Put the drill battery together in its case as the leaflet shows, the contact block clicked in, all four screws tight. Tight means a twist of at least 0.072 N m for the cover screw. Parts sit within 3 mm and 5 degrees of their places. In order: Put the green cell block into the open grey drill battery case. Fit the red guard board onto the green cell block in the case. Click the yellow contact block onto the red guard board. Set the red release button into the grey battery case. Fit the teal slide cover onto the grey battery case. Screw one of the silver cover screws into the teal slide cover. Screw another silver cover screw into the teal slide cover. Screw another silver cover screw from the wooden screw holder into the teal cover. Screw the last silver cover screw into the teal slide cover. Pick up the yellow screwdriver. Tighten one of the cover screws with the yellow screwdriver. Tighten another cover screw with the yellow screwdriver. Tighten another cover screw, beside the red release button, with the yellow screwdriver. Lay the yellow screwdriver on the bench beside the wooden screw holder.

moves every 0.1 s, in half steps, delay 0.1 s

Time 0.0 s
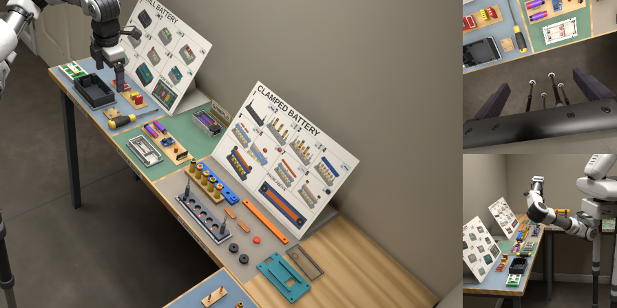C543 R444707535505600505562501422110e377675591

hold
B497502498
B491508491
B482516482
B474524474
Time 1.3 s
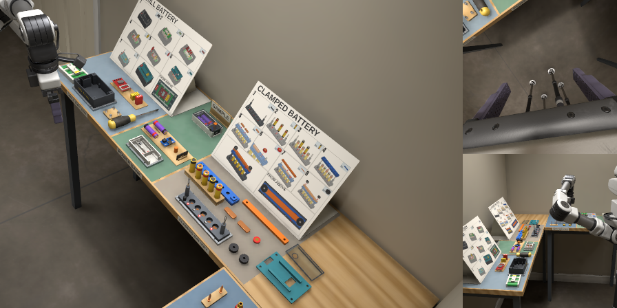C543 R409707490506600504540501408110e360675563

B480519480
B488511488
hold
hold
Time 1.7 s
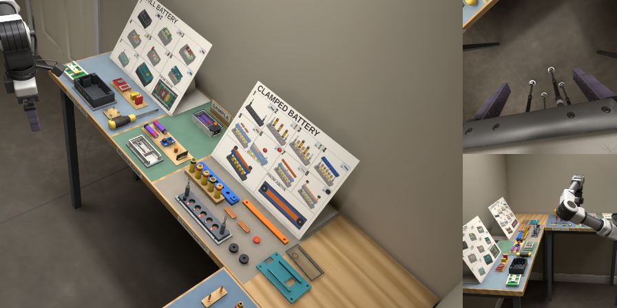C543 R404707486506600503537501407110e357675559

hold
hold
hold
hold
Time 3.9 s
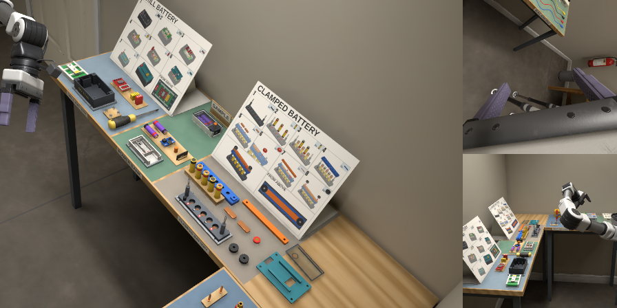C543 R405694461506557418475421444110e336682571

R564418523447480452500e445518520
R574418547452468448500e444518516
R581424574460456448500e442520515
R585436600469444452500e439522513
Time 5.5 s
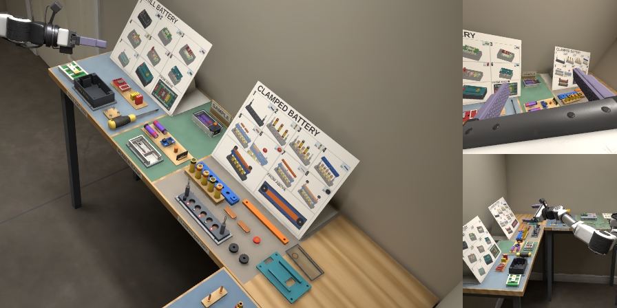C543 R430703569592527530539458418110e288698575

R419594572515476550500e464506488
R419586556510482549500e468504489
R423576540507488546500e473504490
R431564528506492540500e477504491
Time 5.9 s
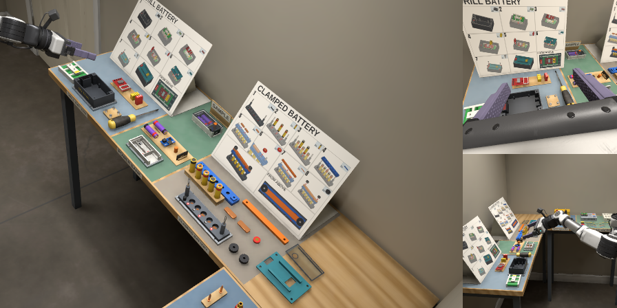C543 R412722582572553545561483422110e281700572

R439554522503494534500e480502493
R448542515501496529500e484502494
R461530510501498520500e486504495
R474520504500498515500e491502498
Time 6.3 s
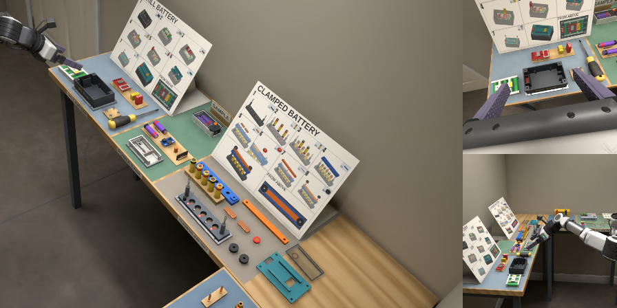C543 R401731586558566548565498424110e277701571

R486510501e498500499
hold
hold
hold
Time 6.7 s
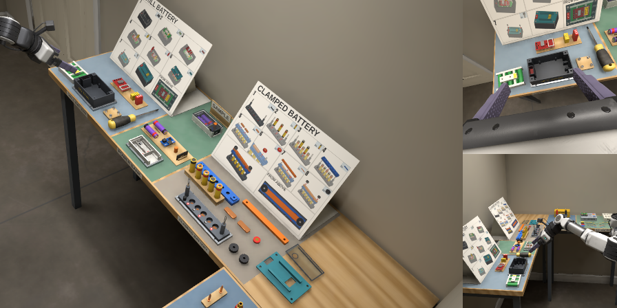C543 R399733586555568548565500424110e276701570

hold
R495514520502500500474
R490528544503498497500
R484542566505496495500
R479552580508496492500
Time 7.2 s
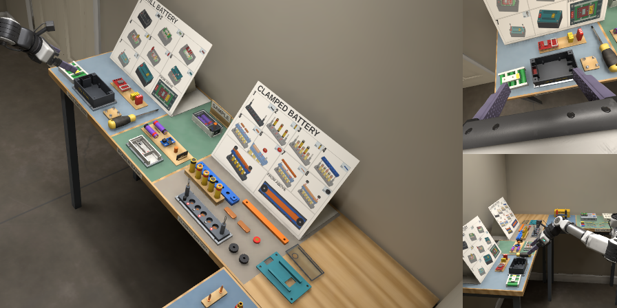C543 R398737592556567549566500425110e273707570

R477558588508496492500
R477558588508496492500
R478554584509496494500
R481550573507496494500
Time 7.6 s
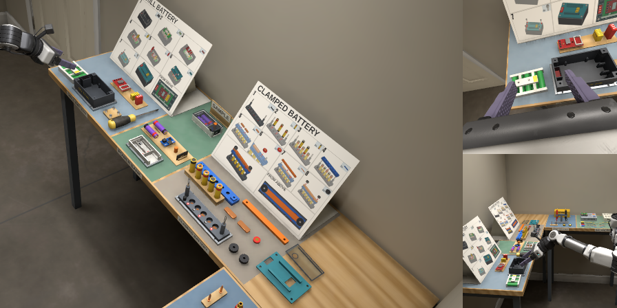C543 R392751613558560555568501427084e268719567

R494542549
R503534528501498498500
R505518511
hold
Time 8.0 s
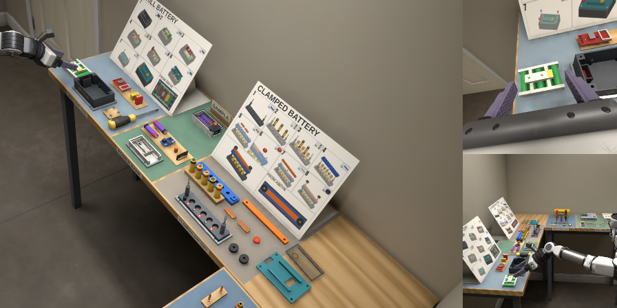C543 R392758620559558557569501428084e268725567

hold
hold
hold
R508494515
R514490530
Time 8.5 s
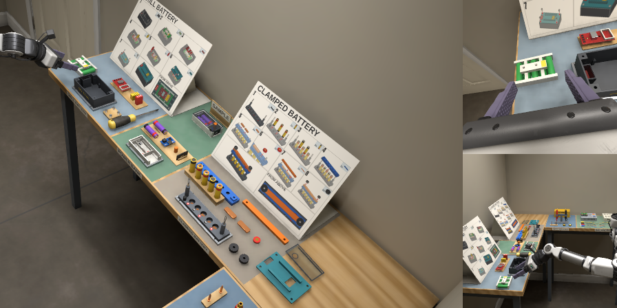C543 R393757621559557557569501428084e269724567

R519490543
R524492547500502500500
R519504536
R513514519
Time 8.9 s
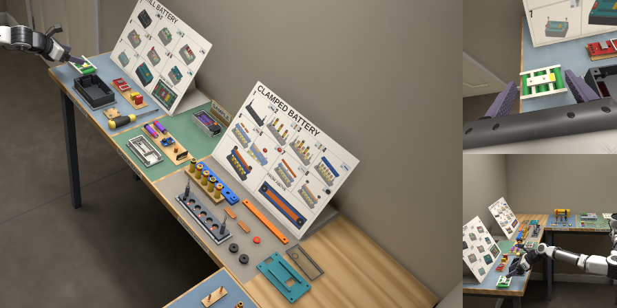C543 R397756630559558556569501427084e275722571

R506512507
hold
hold
R503510505
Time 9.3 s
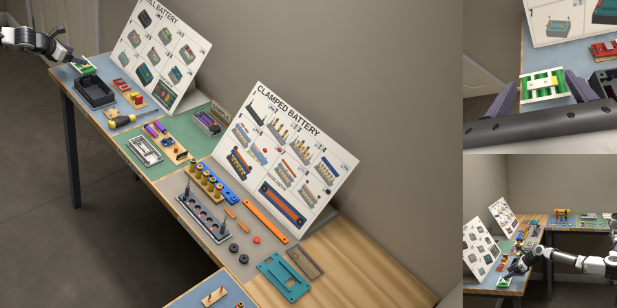C543 R398758631559558557569501427084e276723571

R509522510
R514526513
R511526512
R508524508
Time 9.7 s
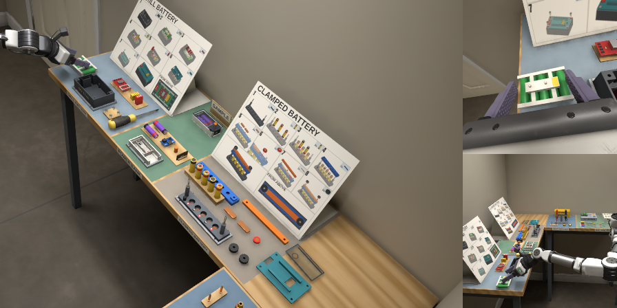C543 R400763633559558557569501427084e279726572

R505518505
R503510503
hold
hold
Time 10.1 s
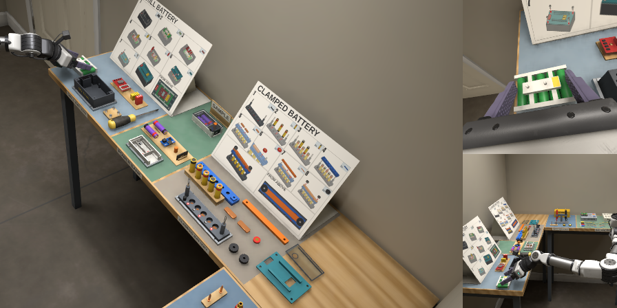C543 R401766634559558557569501427084e280728572

R500498500500500500460
R500498500500500500460
R500500500500500500460
hold
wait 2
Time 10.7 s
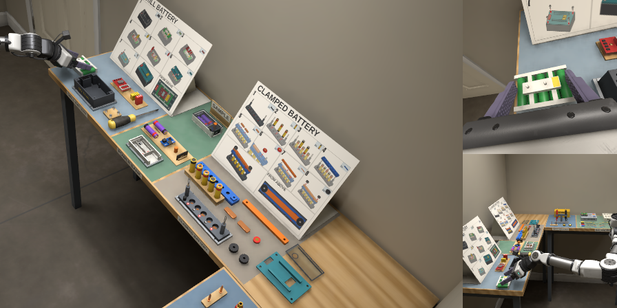C543 R401766634559558557569501427082e280727572

hold
R500500500500500500460
R500500500500500500460
R500500500500500500490
R500500500500500500490
R500500500500500500490
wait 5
R500476500
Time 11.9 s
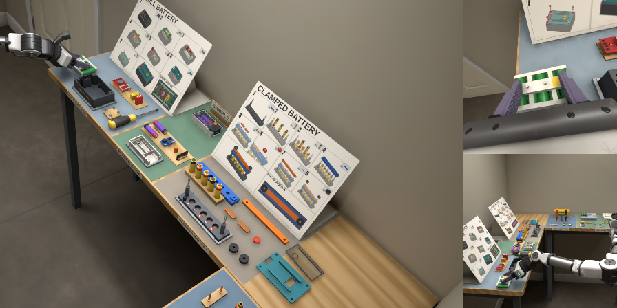C543 R401766634559558557569501427064e280727572

R501450496
R506432482
R513432462
R526452432502502500500
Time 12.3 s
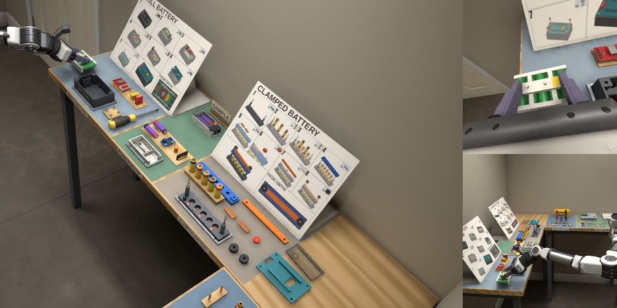C543 R402753630559558557569501428064e280720573

R537480408500504500500
R540494397500504500500
R540498395500504500500
R539500399500504498500
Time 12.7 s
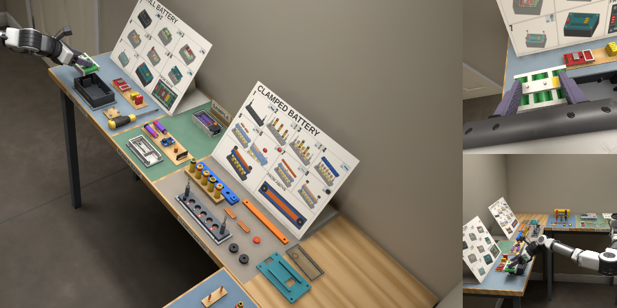C543 R409751612560558556567501426064e283720575

R535500409
R526500430500502500500
R517500452
R509500477500502500500
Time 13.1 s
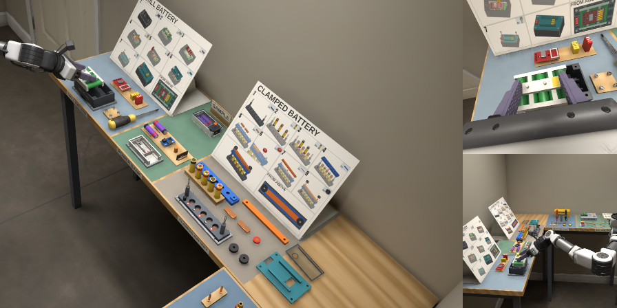C543 R415751594561557554566501425064e290721577

hold
R500498500
hold
R500498502
R508500506
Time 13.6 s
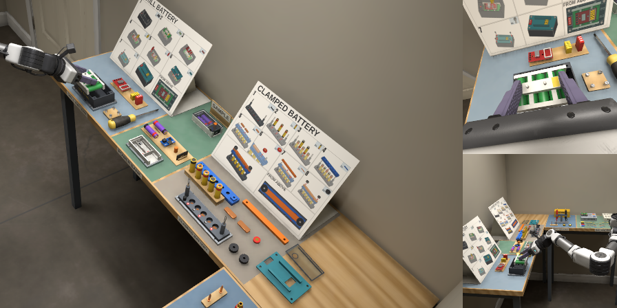C543 R416751592562557554565501424064e290721577

R515502511
R517506512
R514510513
R508518508
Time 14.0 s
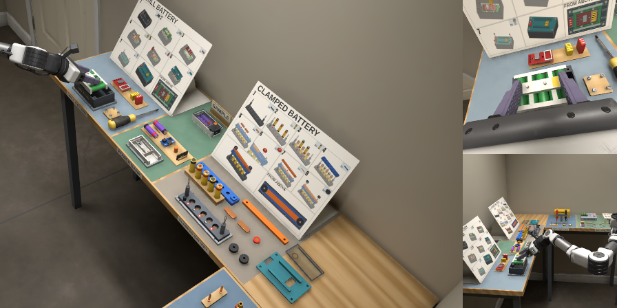C543 R420752595562558554565501424064e293722577

R503526503
R502532501
R500538500
R500534498
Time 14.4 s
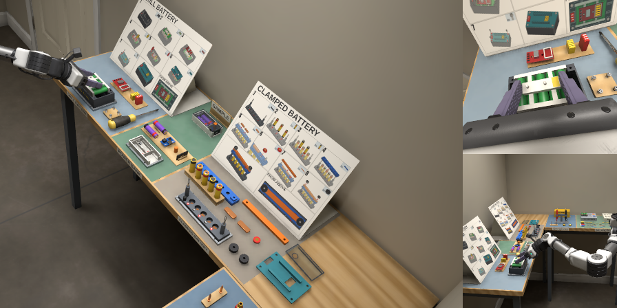C543 R420758596562557554565501424064e294727577

R500528498
R500520500
R500514500
hold
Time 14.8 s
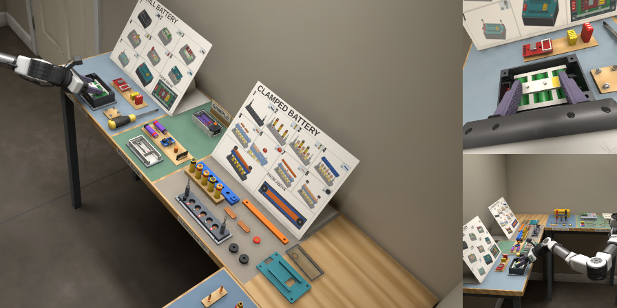C543 R420765595562557554565501424064e294730577

hold
hold
R500502500500500500510
R500502500500500500508
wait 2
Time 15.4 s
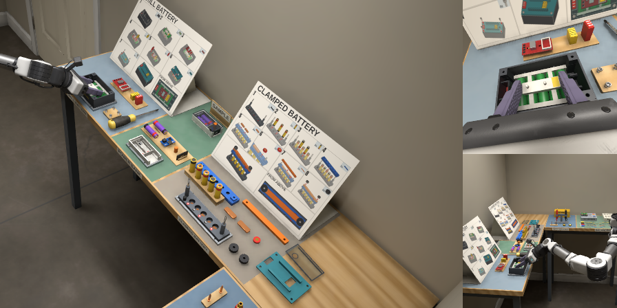C543 R420765595562557554565501424073e294730577

R500496500
R498478500
R500462502
R514456515495502505500
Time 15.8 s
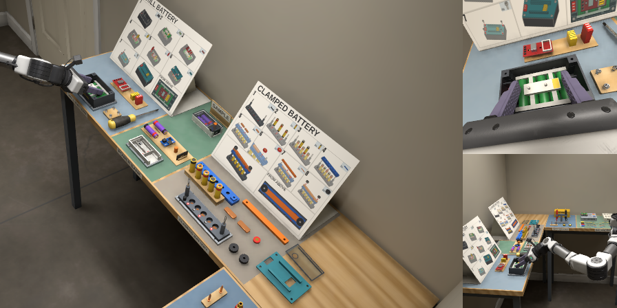C543 R420759596562558554565501424072e293727577

R533460533492504510500
R552478551489504513500
R563496560487506514460
R561504561487506514460
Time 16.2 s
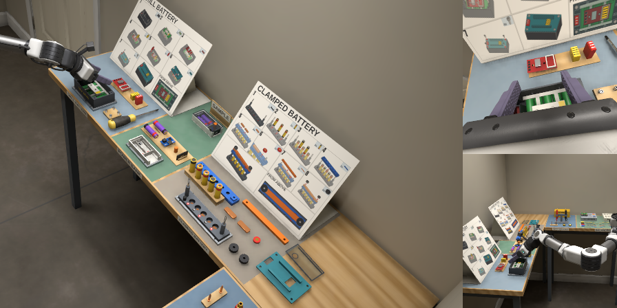C543 R432756607557568546562501422072e305717580

R553508555489504513460
R536516536494502510460
R521522519499502504468
R508518508
